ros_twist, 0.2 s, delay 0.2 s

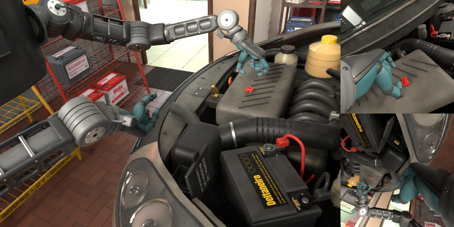R 491 112 986, 4 100 9, -2 9 -100, 19, tips 15 23 125, 15 71 125, 6 44 74, -10 40 66. L 631 550 862, 2 -16 -99, -100 2 -3, 28, tips 16 -18 107, 16 -77 107, 6 -44 74, -10 -40 66. Camera 830 -363 1367, -43 69 -58, 88 46 -10

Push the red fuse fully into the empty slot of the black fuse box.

right_twist: {linear: {x: -0.001, y: 0.018, z: -0.005}, angular: {x: 0.14, y: 0.10, z: -0.07}}
right_gripper: {position: 0.020}
right_thumb: {thumb_x: 0.000, thumb_y: 0.000, thumb_z: 0.000}
right_index: {index_x: 0.000, index_y: 0.000, index_z: 0.000}
right_middle: {middle_x: 0.000, middle_y: 0.000, middle_z: 0.000}
right_ring: {ring_x: 0.000, ring_y: 0.000, ring_z: 0.000}
left_twist: {linear: {x: 0.000, y: 0.000, z: 0.000}, angular: {x: 0.00, y: 0.00, z: 0.00}}
left_gripper: {position: 0.027}
left_thumb: {thumb_x: 0.000, thumb_y: 0.000, thumb_z: 0.000}
left_index: {index_x: 0.000, index_y: 0.000, index_z: 0.000}
left_middle: {middle_x: 0.000, middle_y: 0.000, middle_z: 0.000}
left_ring: {ring_x: 0.000, ring_y: 0.000, ring_z: 0.000}
